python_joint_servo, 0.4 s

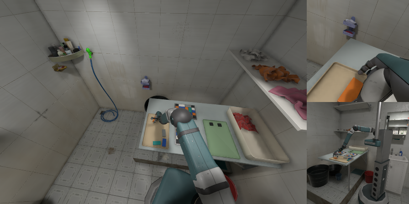R joints -44 74 81 -18 35, 520 489 896, -10 38 -92, 96 29 2, 55, tips 15 -2 125, 15 94 125, 6 43 74. Torso joints 840. Base. Camera 8 213 1790, 58 34 -74, 50 -86 0
arm.servo_j([-0.769, 1.285, 1.410, -0.315, 0.605])
arm.gripper.move(0.055)
arm.move_thumb(0.015, -0.002, 0.125)
arm.move_index(0.015, 0.094, 0.125)
arm.move_middle(0.006, 0.043, 0.074)
torso.move(0.840)
base.move(0.000, 0.000, 0.000)

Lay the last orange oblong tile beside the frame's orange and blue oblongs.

arm.servo_j([-0.768, 1.329, 1.373, -0.323, 0.604])
arm.gripper.move(0.047)
arm.move_thumb(0.015, 0.004, 0.125)
arm.move_index(0.015, 0.087, 0.125)
arm.move_middle(0.007, 0.044, 0.073)
